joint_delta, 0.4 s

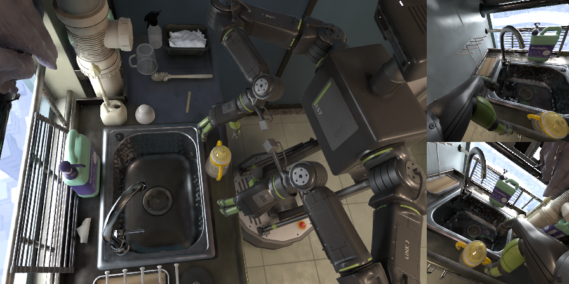R joints 93 33 -87 134 -123 99 -68, 396 -59 191, 5 14 -99, 98 -19 2, 78, tips 15 0 124, 24 93 125, 6 93 125, -10 41 66, -21 40 59. L joints 106 54 -94 139 -115 82 -55, 402 128 221, 10 -42 -90, -89 -45 11, 90, tips 16 5 125, 24 -99 125, 6 -100 126, -10 -40 66, -21 -39 59. Torso joints 394. Base. Camera 604 323 1015, -20 -40 -89, -96 26 10

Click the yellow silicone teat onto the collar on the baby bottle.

R495667513554503439412501t500500500i500500500m500500500r500500500l500499501 L500501500500500500499501t500500500i500500499m500500500r500501500l500500500 B500500500
